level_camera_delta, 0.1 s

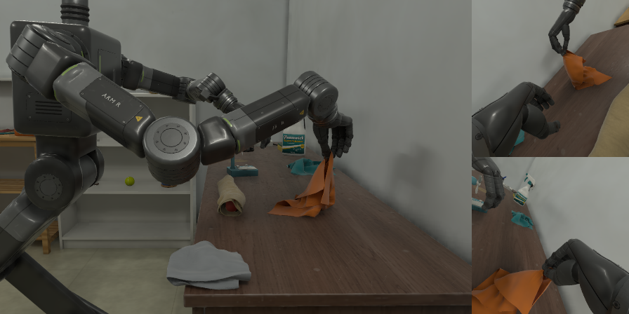R 227 157 917, 18 93 31, 47 -36 81, 0, tips 14 43 124, 24 50 125, 4 49 126, -13 47 121, -28 49 109. L 57 171 1106, 22 97 -9, -91 24 33, 34, tips 15 -22 125, 21 -72 126, 4 -71 126, -13 -72 122, -27 -74 109. Base. Camera 1108, 0 18 98, 100 -1 0

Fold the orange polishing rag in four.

R519520502503510498501t503520492i495487494m501494497r500500500l500500500 L500500500500500500501t500500500i500500500m500500500r500500500l500500500
